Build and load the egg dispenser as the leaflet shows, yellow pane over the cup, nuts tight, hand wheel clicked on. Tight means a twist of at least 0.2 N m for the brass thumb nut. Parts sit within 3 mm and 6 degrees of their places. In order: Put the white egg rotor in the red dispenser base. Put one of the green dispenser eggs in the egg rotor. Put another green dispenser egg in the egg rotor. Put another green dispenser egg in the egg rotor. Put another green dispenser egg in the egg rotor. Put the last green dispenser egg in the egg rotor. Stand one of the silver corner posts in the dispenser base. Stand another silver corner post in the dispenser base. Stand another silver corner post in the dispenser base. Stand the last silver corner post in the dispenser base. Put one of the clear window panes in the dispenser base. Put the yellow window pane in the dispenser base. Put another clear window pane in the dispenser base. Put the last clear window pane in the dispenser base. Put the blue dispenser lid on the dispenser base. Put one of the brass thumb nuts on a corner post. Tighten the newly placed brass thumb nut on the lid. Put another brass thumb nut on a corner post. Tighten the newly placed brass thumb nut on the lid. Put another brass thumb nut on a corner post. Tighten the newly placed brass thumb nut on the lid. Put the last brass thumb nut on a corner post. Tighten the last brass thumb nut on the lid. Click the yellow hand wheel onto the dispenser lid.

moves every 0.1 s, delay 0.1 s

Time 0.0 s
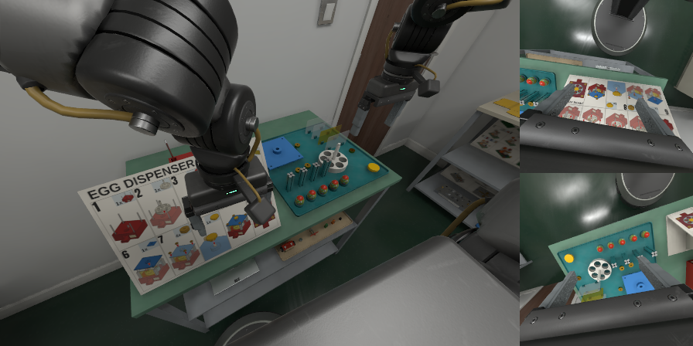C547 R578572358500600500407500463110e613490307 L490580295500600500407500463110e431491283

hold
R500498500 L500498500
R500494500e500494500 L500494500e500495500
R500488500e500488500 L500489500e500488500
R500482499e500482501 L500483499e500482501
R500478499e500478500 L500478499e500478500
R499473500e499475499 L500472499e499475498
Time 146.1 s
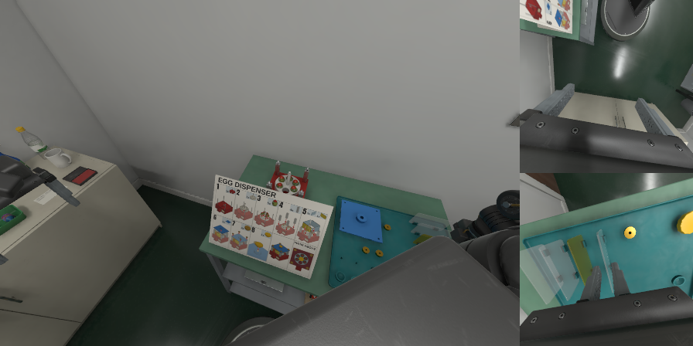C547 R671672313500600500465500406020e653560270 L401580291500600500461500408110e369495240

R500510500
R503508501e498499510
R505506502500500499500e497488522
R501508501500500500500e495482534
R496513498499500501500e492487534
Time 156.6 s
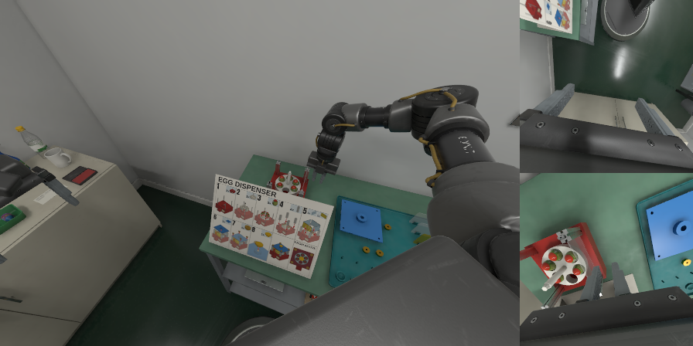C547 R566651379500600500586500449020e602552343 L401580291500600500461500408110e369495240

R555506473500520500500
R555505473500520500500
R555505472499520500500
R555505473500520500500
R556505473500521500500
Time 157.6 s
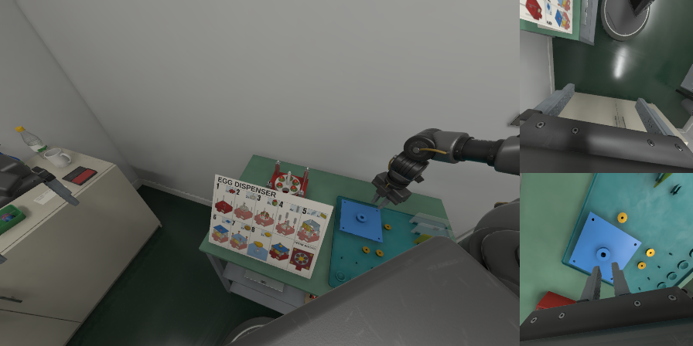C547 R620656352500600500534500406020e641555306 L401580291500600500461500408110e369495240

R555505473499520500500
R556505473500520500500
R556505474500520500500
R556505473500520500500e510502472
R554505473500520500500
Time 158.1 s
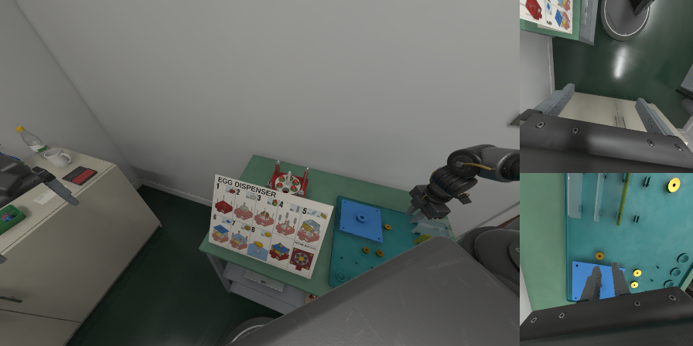C547 R647659339499600500500500400020e649554290 L401580291500600500461500408110e369495240

R554505473500520500500
R553505474500520499500
R545508479500517499500
R533512484500513499500
R519514492
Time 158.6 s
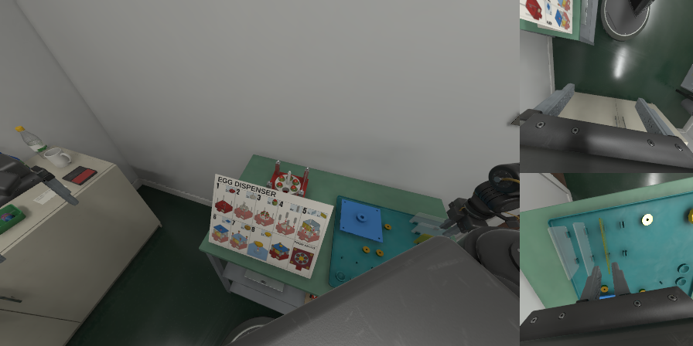C547 R672662326499600500469500405020e652554282 L401579291500600500461500408110e369495240

R508515496
R502510499500500500500
hold
hold
hold
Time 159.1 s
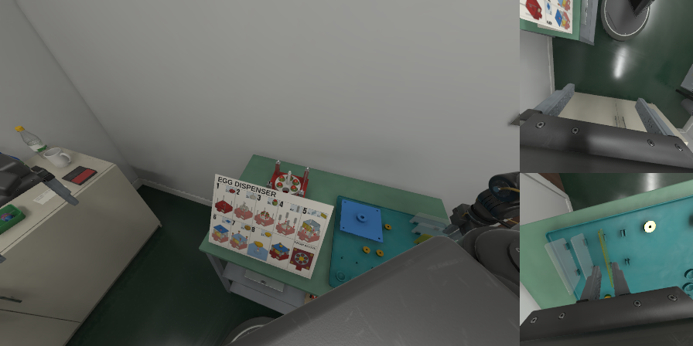C547 R675667325500600500466500406020e651555284 L401579291500600500461500408110e369495240

hold
hold
R499501500
hold
hold
hold
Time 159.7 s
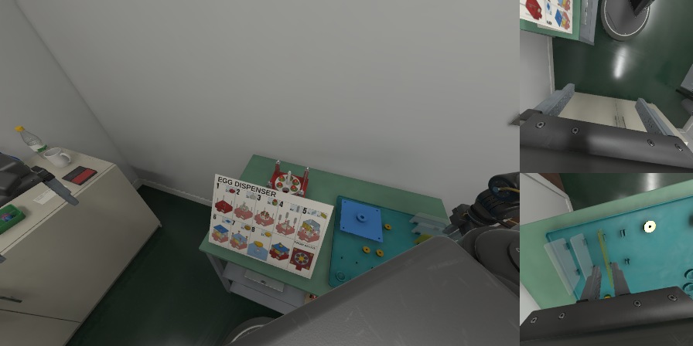C547 R675667325500600500466500406020e651555285 L401579291500600500461500408110e369495240

R500506499e497498506
R500513499e496499515
R500522500e492503523
R499528501
R498526501
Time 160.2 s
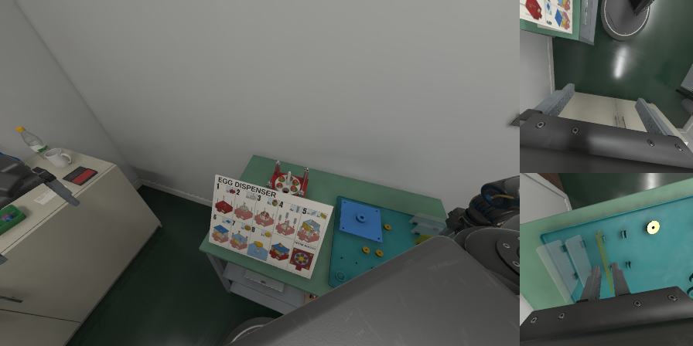C547 R675674325500600500466500406020e649556290 L401580291500600500461500408110e369495240

R499518500
R500509499
hold
hold
R500500500500501500480
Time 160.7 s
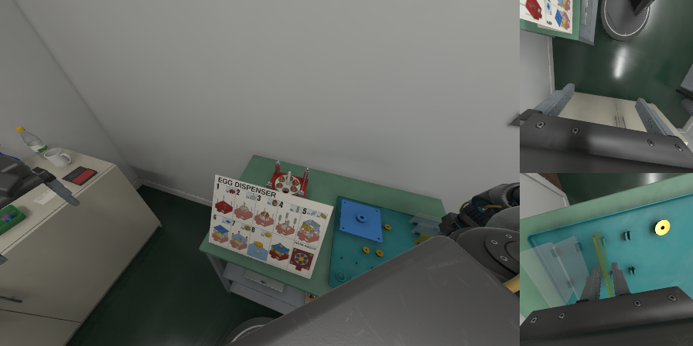C547 R675680325500600500466500406020e646560297 L401580291500600500461500408110e369495240

hold
hold
hold
hold
hold
R499493500
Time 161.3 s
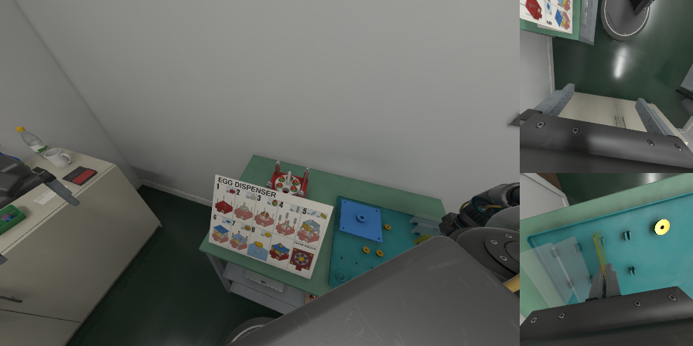C547 R675680325500600500465499406003e646560297 L401580291500600500461500408110e369495240

R499485500
R500471500e512483476
R500459500e513478471
R499448500e512475467
R492446502
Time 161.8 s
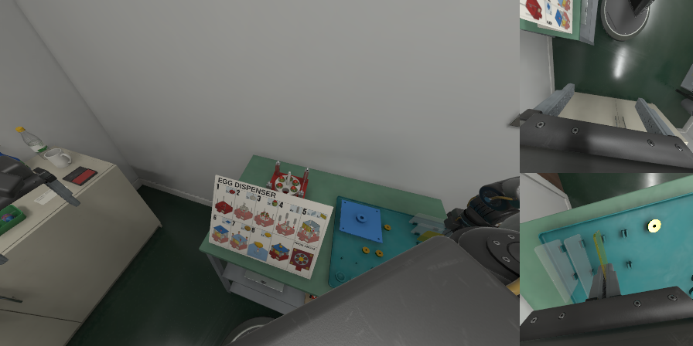C547 R675671324500600500465500406002e649555289 L401581291500600500461500408110e368495240

R477456508
R460469514
R448483518
R444491519
R444494519
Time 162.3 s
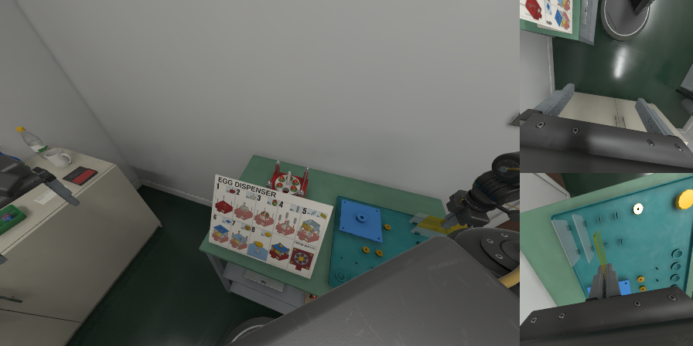C547 R662652329500600500465500406002e652547280 L401580291500600500461500408110e369495240

R444494519
R443494519
R443494519
R443494519
R444494519
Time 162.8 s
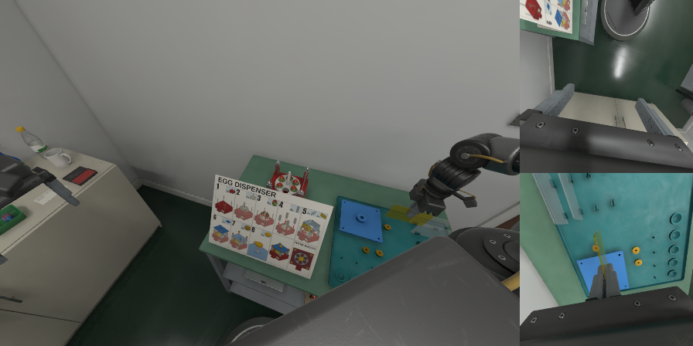C547 R634649339500600500465500406002e650550288 L401580291500600500461500408110e369495240

R444494519
R443494519
R443494519
R444493518e476509540
R444491519500499500500e472506541
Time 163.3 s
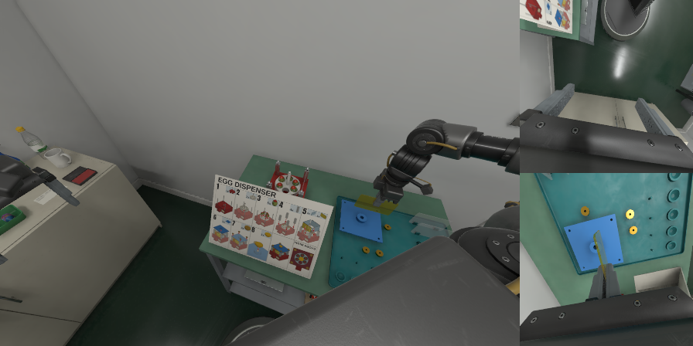C547 R607646348500600500465500406002e642555305 L401580291500600500461500408110e369495240

R444490519e469501541
R443490518e464497543
R444489518e462488541
R445489519e458483541
R445489519e454477538 Le500499500
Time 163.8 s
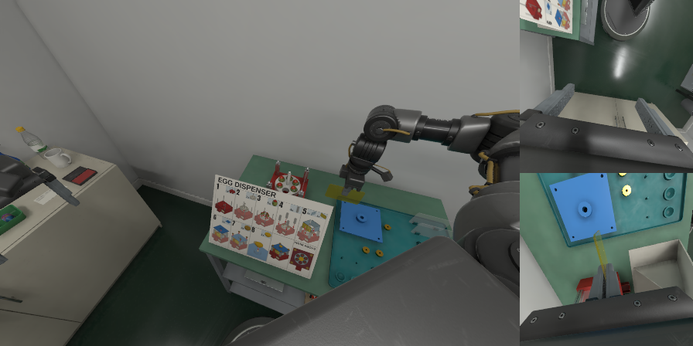C547 R582642357500600500465500406002e626555325 L401580291500600500461500408110e369495240

R444489518e451474535
R444488518e446472532
R445487519e448478527
R445488519e447487524
R445492518e448494520
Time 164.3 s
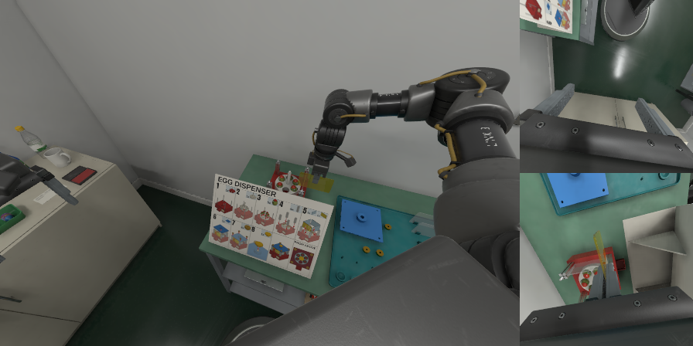C547 R552635367500600500465500406002e602543342 L401579291500600500461500408110e369495240

R447497517
R459512514
R473526509
R489530503
R497523501
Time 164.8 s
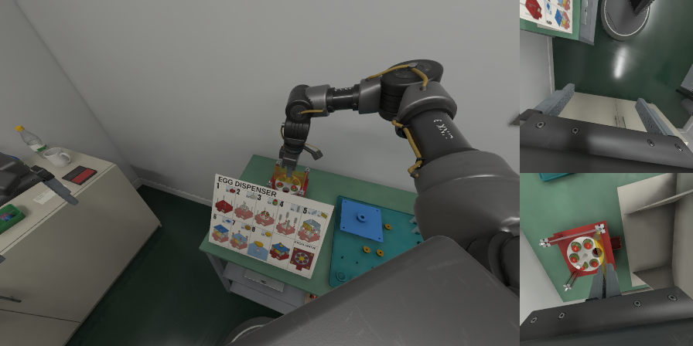C547 R531637375500600499465499406002e581544350 L401579291500600500461500408110e370495240

R501511500
hold
hold
hold
hold
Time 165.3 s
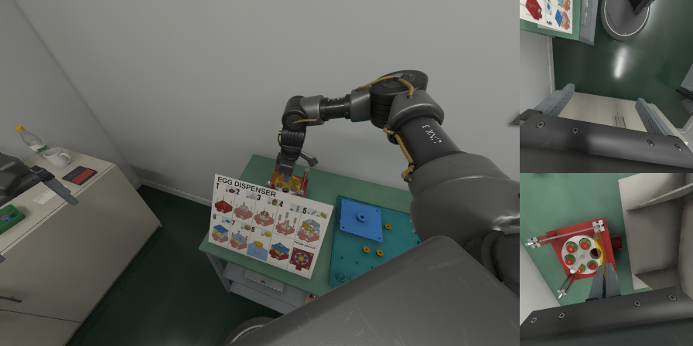C547 R529643375500600500465500406002e578548350 L401579291500600500461500408110e369495240

hold
hold
hold
hold
R500502500
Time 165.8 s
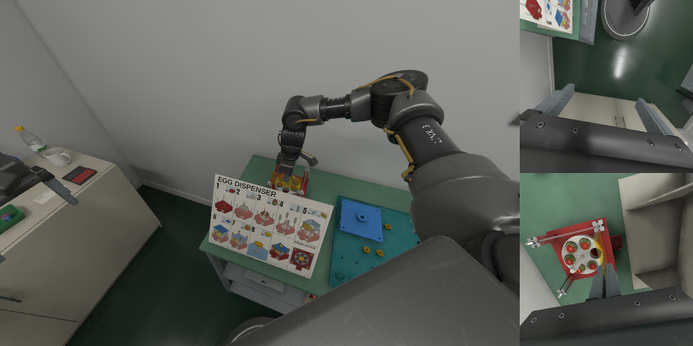C547 R529643375500600500465500406002e578548350 L401579291500600500461500408110e369495240

R499505500
R500507500
R500506500
hold
hold
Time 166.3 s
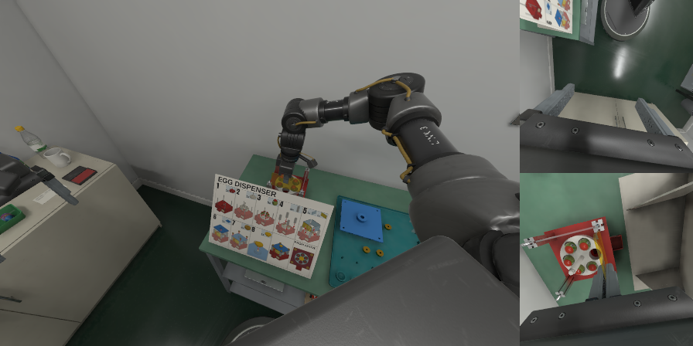C547 R529646375500600500465500406002e578549350 L401579291500600500461500408110e369495240

R500500500
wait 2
R500505499
R500513499
R500525500
R500533500e492518501
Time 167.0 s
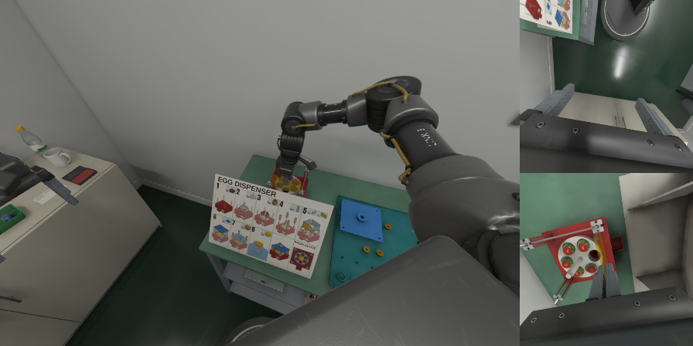C547 R529649375500600500465500406002e578551351 L401579291500600500461500408110e369495240

R500534500
R500529500
R500521500
R500514500
hold
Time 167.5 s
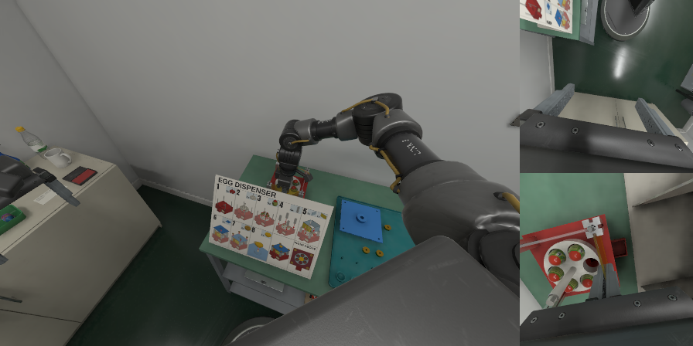C547 R529663375500600499465499406002e574561350 L401580291500600500461500408110e369495240

R500502499
hold
hold
hold
R500500500500500500512
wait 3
